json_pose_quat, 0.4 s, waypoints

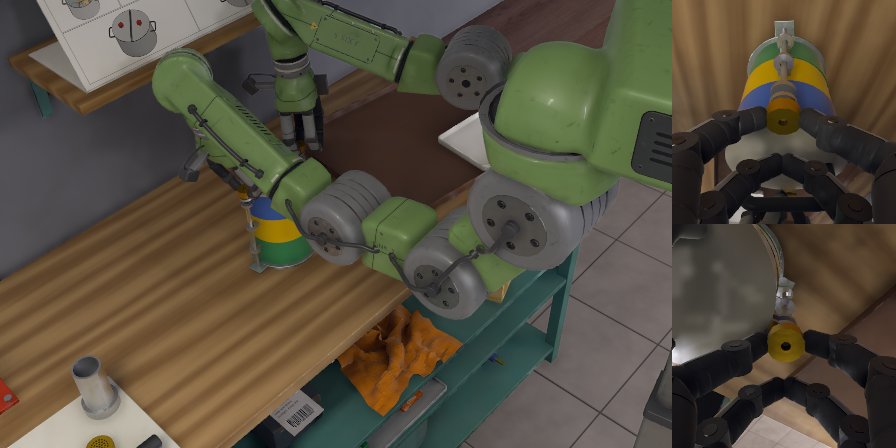R 600 -83 188, -7 -4 -100, 44 -90 0, 18, tips 18 -16 145, 18 19 146, -18 5 145, -18 -5 145. L 621 53 195, -3 -35 -94, 100 -10 0, 17, tips 19 16 145, 18 -18 146, -18 -5 145, -18 4 145. Base. Camera -103 784 997, 45 -59 -67, -83 -56 -6
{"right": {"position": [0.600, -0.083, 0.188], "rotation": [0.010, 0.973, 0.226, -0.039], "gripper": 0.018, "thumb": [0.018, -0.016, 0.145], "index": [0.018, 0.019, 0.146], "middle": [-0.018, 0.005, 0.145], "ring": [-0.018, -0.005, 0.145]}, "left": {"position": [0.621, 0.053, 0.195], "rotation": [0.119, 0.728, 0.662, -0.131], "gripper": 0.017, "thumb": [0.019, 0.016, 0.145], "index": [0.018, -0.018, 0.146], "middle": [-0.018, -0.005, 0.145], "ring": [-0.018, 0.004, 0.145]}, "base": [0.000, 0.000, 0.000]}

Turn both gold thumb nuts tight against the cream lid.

{"right": {"position": [0.600, -0.083, 0.187], "rotation": [0.010, 0.973, 0.227, -0.039], "gripper": 0.003, "thumb": [0.018, 0.006, 0.135], "index": [0.018, -0.015, 0.129], "middle": [-0.018, -0.026, 0.125], "ring": [-0.018, 0.025, 0.126]}, "left": {"position": [0.619, 0.055, 0.195], "rotation": [0.105, 0.794, 0.582, -0.141], "gripper": 0.003, "thumb": [0.019, -0.014, 0.128], "index": [0.018, 0.027, 0.116], "middle": [-0.018, 0.035, 0.112], "ring": [-0.018, -0.037, 0.112]}}
